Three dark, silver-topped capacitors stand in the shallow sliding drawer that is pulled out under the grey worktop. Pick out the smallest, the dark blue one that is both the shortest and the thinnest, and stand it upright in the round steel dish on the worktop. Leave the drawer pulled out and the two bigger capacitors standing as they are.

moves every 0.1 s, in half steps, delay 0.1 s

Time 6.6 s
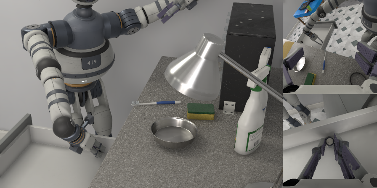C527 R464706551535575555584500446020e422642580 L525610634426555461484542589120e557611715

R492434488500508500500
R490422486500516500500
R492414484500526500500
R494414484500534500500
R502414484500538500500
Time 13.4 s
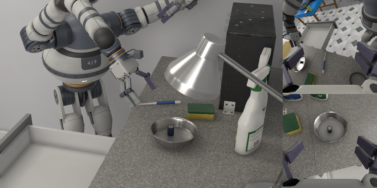C527 R508648542559575470455500411120e437588614 L525610634426555461484542589120e557611715

hold
hold
hold
hold
hold
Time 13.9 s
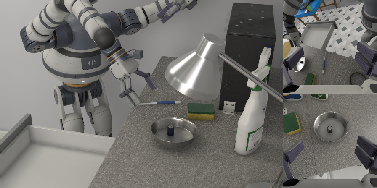C527 R508648542559575470455500411120e437588614 L525610634426555461484542589120e557611715

done
